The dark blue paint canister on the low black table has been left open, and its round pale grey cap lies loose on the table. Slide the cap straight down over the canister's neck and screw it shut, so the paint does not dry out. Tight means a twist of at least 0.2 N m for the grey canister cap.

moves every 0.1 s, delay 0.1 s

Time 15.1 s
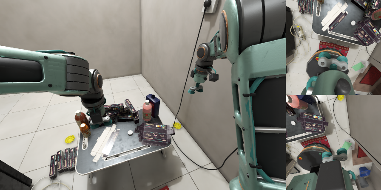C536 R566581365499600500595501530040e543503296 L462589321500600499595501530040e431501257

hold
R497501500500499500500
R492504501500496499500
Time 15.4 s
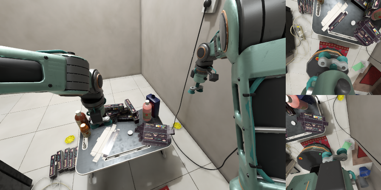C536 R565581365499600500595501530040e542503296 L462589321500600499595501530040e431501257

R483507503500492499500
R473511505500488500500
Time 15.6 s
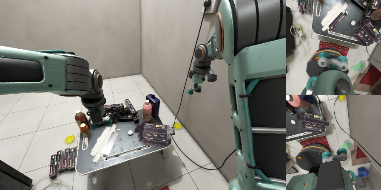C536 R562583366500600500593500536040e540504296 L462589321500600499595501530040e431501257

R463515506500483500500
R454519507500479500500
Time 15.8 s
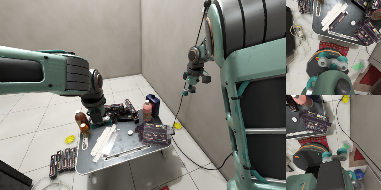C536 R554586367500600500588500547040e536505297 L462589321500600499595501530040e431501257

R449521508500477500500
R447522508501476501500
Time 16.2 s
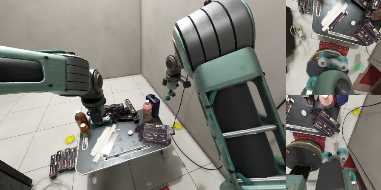C536 R531596371500600500566500575040e525512301 L462589321500600499595501530040e432501257

R448523507500477500500e481517507
R448525506500476501500e488514508
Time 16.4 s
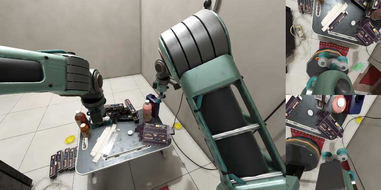C536 R520601372501600500551500586040e520516302 L462589321500600499595501530040e432501257

R450527505500477501500e492513510
R451528505501477501500e491516511
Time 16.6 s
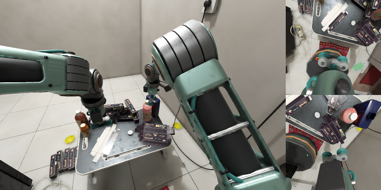C536 R509607373501600499535501594040e518519305 L462589321500600499595501530040e431501257

R452532505501477501500e489521512
R455535504501477500500e486525514
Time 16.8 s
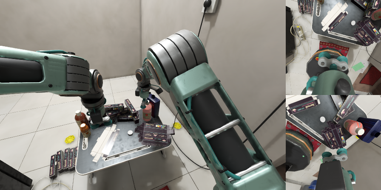C536 R498614375500600500518500598040e516524308 L462589321500600499595501530040e432501257

R460538503501478500500e486527514
R464542503501481501500e485532514
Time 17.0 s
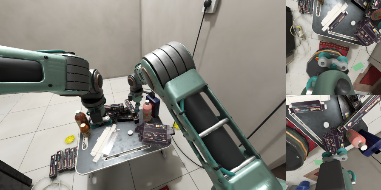C536 R489622375501600500501500600040e513530311 L462589321500600500595501530040e432501257

R470546503500484501500e487534514
R477549501500487500500e488536514
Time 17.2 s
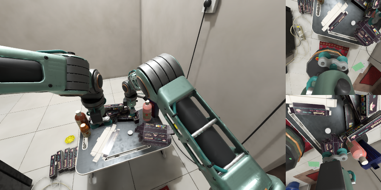C536 R482632376500600499488501599040e510538314 L462589321500600499595501530040e432501257

R485547501501491500500e491532511
R492543501501494500500e495528509
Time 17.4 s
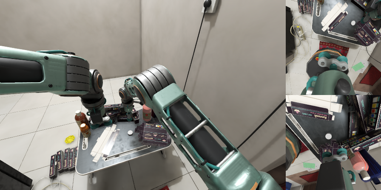C536 R478643376500600499480501598040e508546317 L462589321500600499595501530040e432501257

R497534501e498523508
R500526501
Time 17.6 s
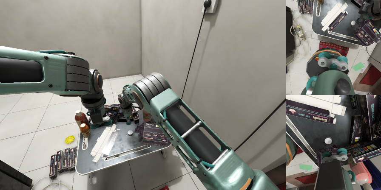C536 R477651376500600499478501598040e507551319 L462589321500600499595501530040e432501257

R501518500
R501513500
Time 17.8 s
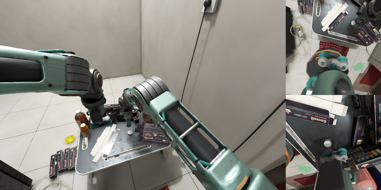C536 R477655376500600499478501598040e507554320 L462589321500600499595501530040e432501257

R500507501
R500504500
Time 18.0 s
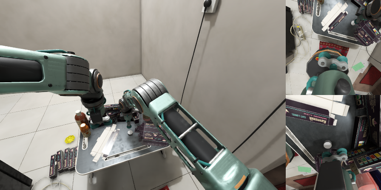C536 R477657376500600499478501598040e507555320 L462589321500600499595501530040e432501257

hold
hold
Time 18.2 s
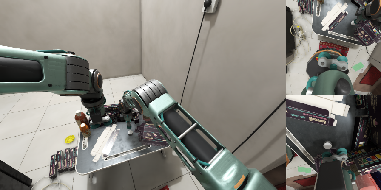C536 R477657376500600500478500598040e506556320 L462589321500600499595501530040e432501257

R501501500500500500460
R501505500
R501510499
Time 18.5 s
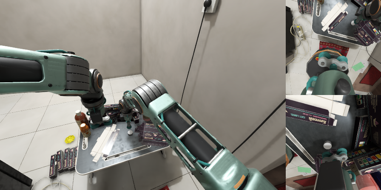C536 R477658376500600500478500598040e506556321 L462589321500600499595501530040e432501257

R501515499
R501519499
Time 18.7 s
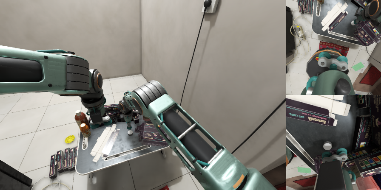C536 R477660376500600500478500598000e506559321 L462589321500600499595501530040e432501257

R501519499
R500518499
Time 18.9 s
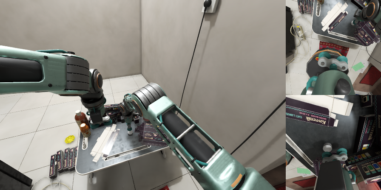C536 R478665376500600500478501598000e506562322 L462589321500600499595501530040e432501257

R500514499
R500511499
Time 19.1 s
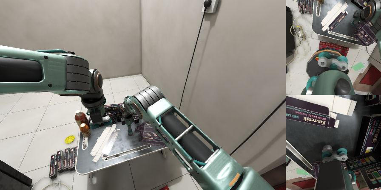C536 R478669375500600499478501598000e506564322 L462589321500600499595501530040e432501257

R500508500
R500506500
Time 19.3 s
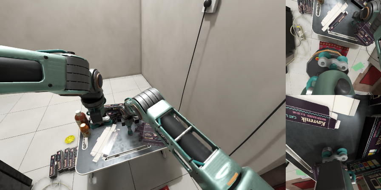C536 R478671375500600499478501598000e506566323 L462589321500600499595501530040e432501257

R500504501
R500504500
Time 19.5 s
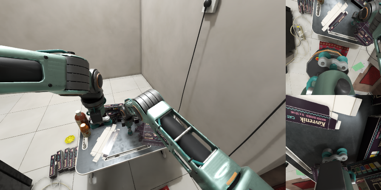C536 R478671375501600498478502598000e506567323 L462589321500600499595501530040e432501257

hold
hold
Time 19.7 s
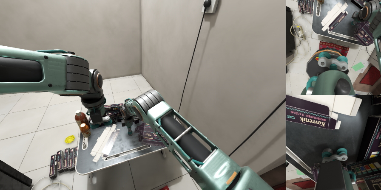C536 R478672376501600498478503598000e507568324 L462589321500600500595501530040e432501257

R500500500
R500495500503500501500
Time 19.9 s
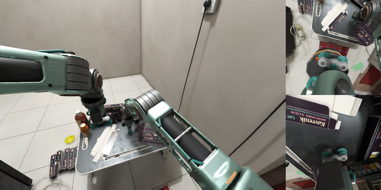C536 R478671375501600497479503598000e507567323 L462589321500600499595501530040e432501257

R500485500503503501500
R501475500503507501500
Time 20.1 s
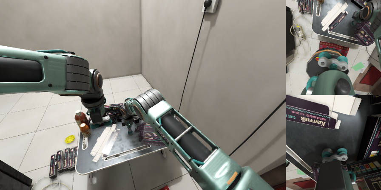C536 R478669375500600498480502598000e507564323 L462589321500600499595501530040e432501257

R503466501503515500500
R504458502503522500500
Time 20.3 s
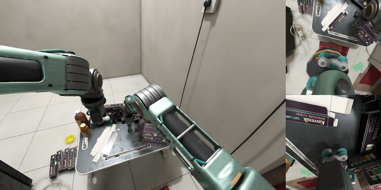C536 R479661375500600498491502600000e508558322 L462589321500600499595501530040e432501257

R505450501502528500500
R507444500502533500500
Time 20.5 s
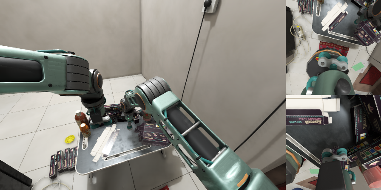C536 R480651376500600498512502599000e510549321 L462589321500600499595501530040e432501257

R509442501502536499500
R512443504502536499500
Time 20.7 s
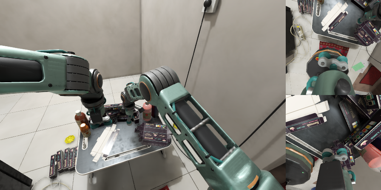C536 R482638376499600498539502592000e515539319 L462589321500600499595501530040e432501257

R517446510502535499500
R522450516502536498500
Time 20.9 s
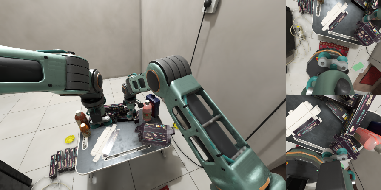C536 R485626377498600498562502579000e520532317 L462589321500600499595501530040e432501257

R527459523502536498500
R533468529501535498500
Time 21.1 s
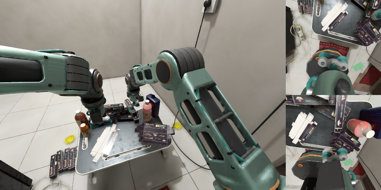C536 R491616382498600499581502558000e526528318 L462589321500600499595500530040e432501257

R536479534501535498500
R537488537501535497500
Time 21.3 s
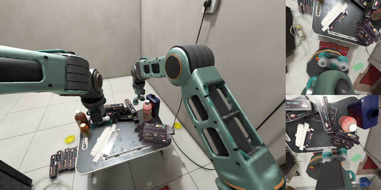C536 R499611390497600499594503534000e532529321 L462589321500600499595501530040e431501257

R536495537501535496500
R536499538501535497500
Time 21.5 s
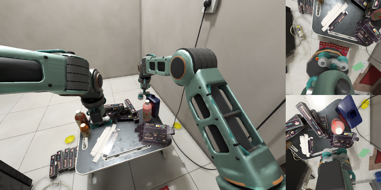C536 R507609398497600499600503508000e535533325 L462589321500600499595501530040e432501257

R536500539501531497500
R535501538500527497500
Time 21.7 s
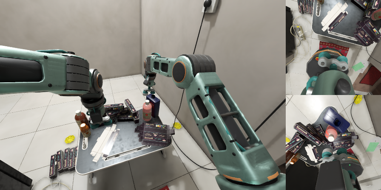C536 R515609407497600500598503483000e538540329 L462589321500600500595501530040e431501257

R529504534500522497500
R525506530500517497500
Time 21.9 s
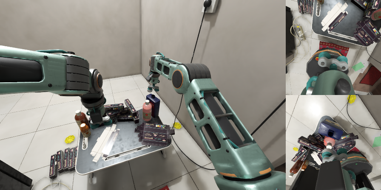C536 R522610415497600500594503465000e540550334 L462589321500600500595501530040e432501257

R517509522500511497500
R511512512499506497500
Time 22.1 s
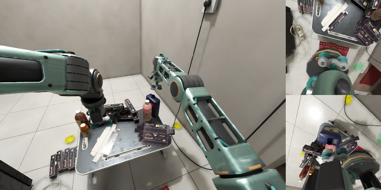C536 R526611420497600501590503456000e540564337 L462589321500600499595501530040e431501257

R507512504499503497500e508537506
R504511500499500497500e505515502
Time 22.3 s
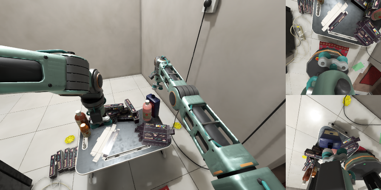C536 R528614422498600501588502453000e542573339 L462589321500600499595501530040e431501257

R500507498e500499499
R500504497498499497500e499493499
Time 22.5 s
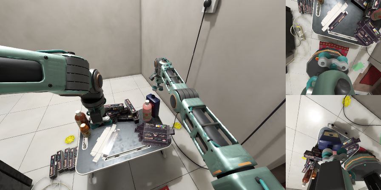C536 R528616422498600501589502454000e543573339 L462589321500600499595501530040e432501257

R500502497 Le500500500
R500502498498500496500e498499499
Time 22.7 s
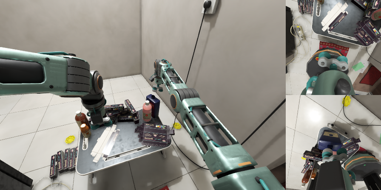C536 R528617422498600501589502454000e543574339 L462590321500600500595501530040e431501258

R500502498 Le500504497
Le500504497
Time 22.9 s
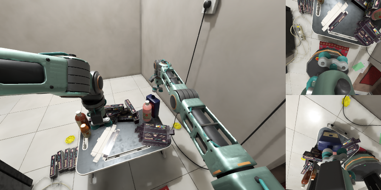C536 R528619422499600501589501454000e543575339 L462591321500600500595500530040e431501258

Le501508495
Le501507494
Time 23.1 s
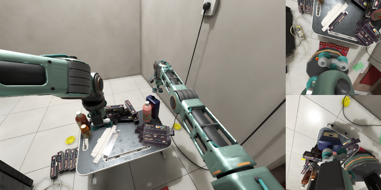C536 R528619422499600501589501454000e543575339 L462592321500600499595501530040e431501258

Le501507495
Re502489500
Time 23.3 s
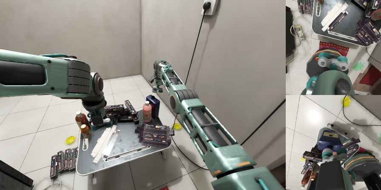C536 R528619422499600501589501454000e543575339 L462592321500600499595501530040e431501258

Re502489500
R500500500499499498500
R500502499498496498500e501490500 Le500500500
